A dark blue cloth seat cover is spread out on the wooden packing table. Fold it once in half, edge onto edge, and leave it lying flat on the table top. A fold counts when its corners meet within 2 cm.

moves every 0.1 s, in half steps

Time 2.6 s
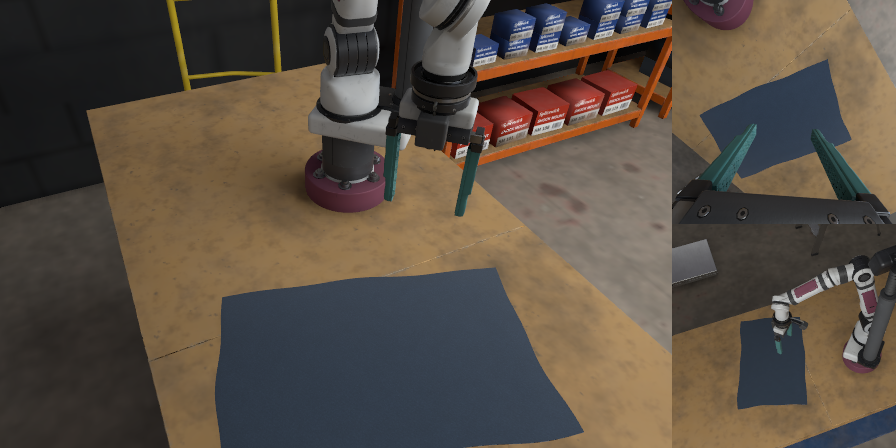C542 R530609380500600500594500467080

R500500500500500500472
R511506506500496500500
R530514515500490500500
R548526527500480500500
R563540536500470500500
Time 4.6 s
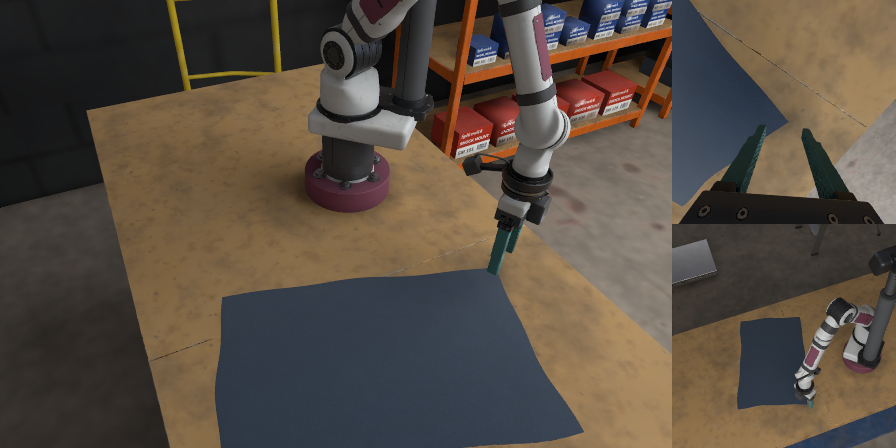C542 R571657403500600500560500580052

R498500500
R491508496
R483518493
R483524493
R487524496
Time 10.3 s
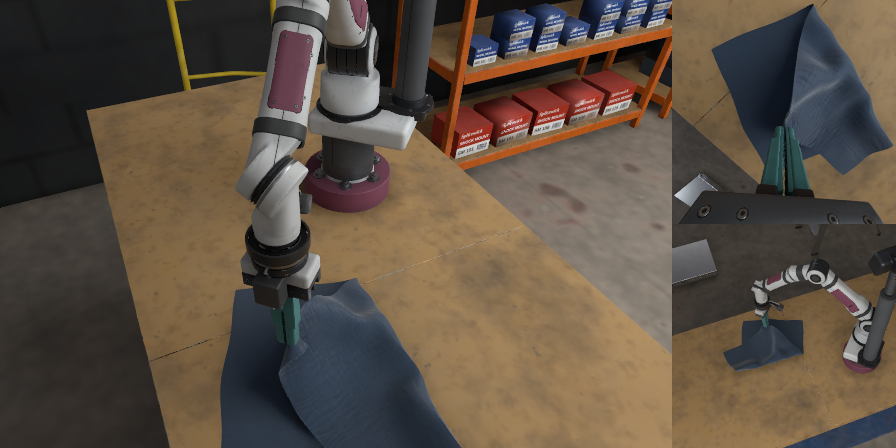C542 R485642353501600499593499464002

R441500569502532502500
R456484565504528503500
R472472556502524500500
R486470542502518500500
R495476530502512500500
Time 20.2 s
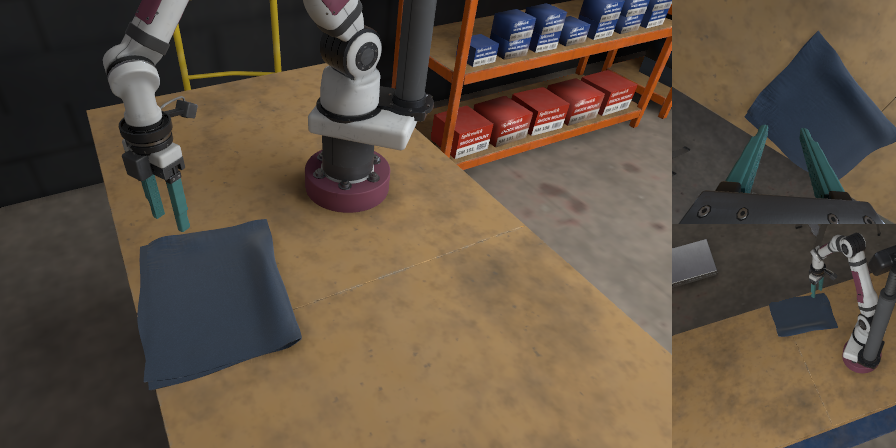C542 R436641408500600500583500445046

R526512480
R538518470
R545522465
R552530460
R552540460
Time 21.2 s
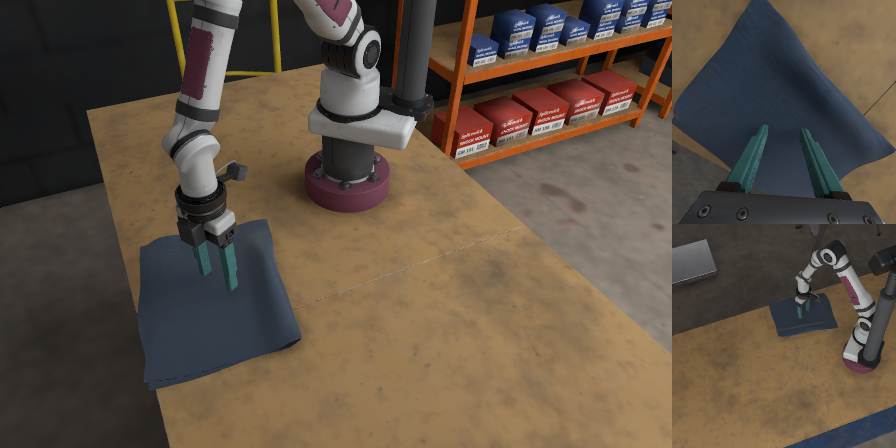C542 R456660393500600500583500445046

R502524498
R500510500
R502502500500500500500
R511500504
R521502510
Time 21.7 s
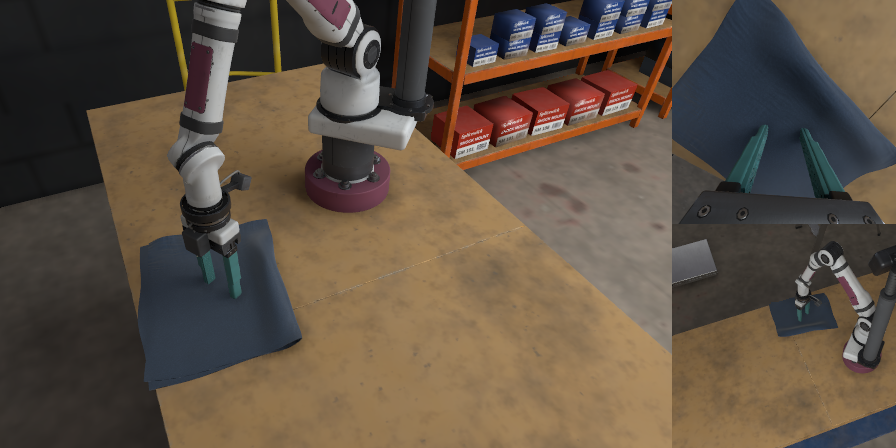C542 R456663393500600500583500445046

R528502513
R536500517
R540500517
R538502517
R534500516
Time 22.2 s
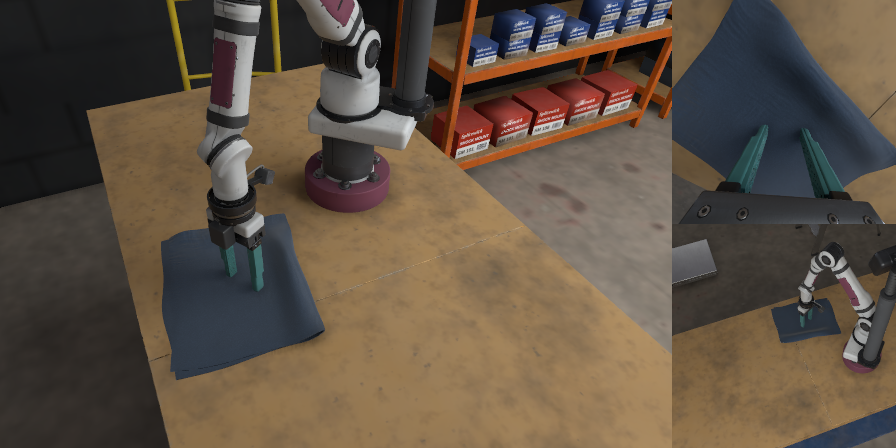C542 R466663397500600500583500445046

R528500513
R515502507
hold
hold
R502482500
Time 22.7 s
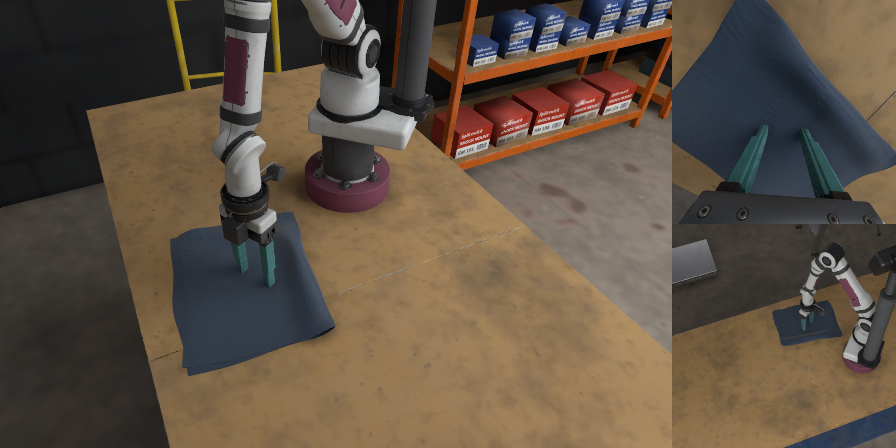C542 R469663399500600500583500445046

R502458500
R500432500
R498416500
R498408500
R500410500
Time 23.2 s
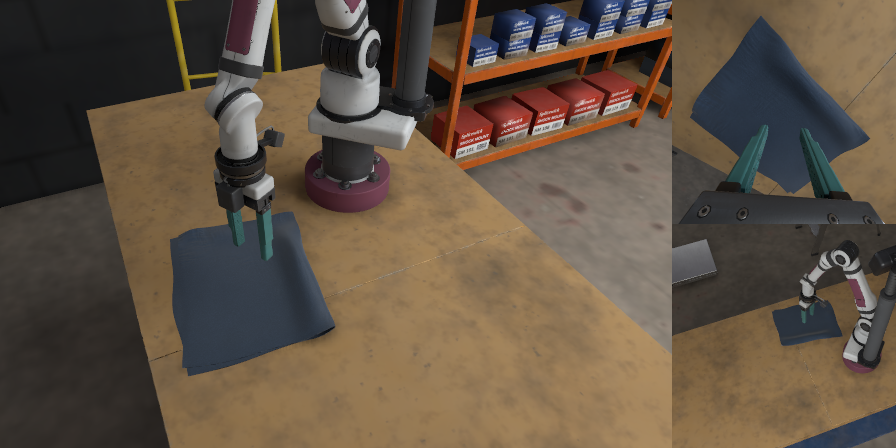C542 R469645399500600499583500445046

R500426500
R500448500
R500472500
hold
hold
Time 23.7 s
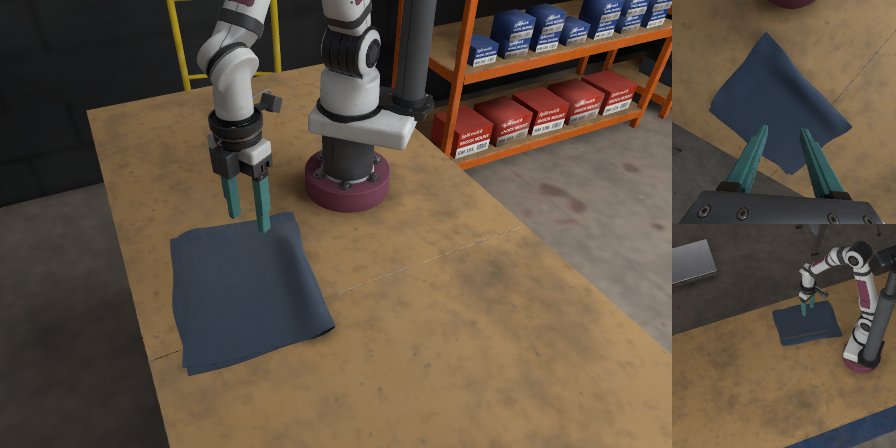C542 R470633399500600500583500445046

hold
hold
hold
hold
hold
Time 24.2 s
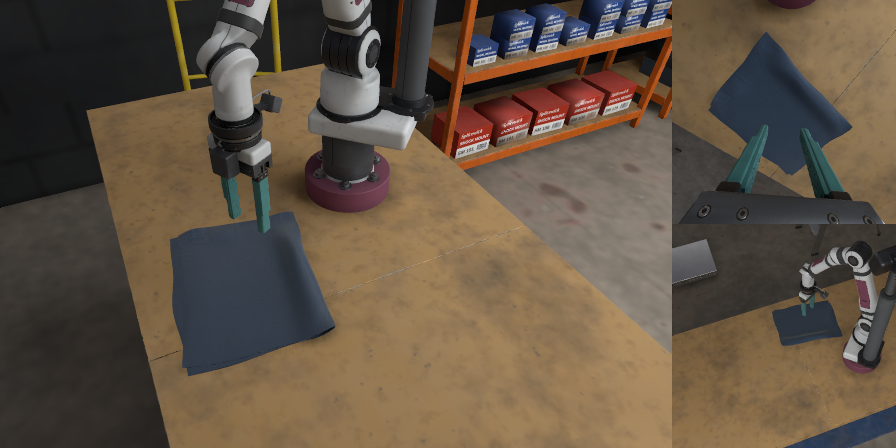C542 R470633399500600500583500445046

hold
hold
hold
hold
hold
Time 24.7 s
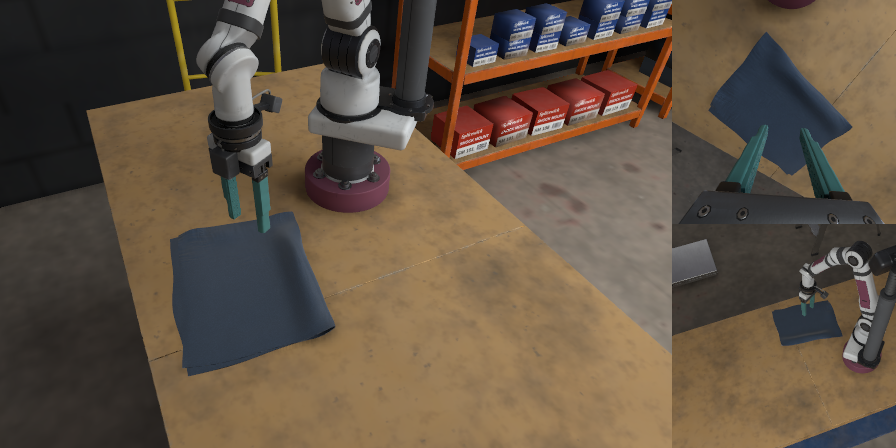C542 R470633399500600500583500445046

done
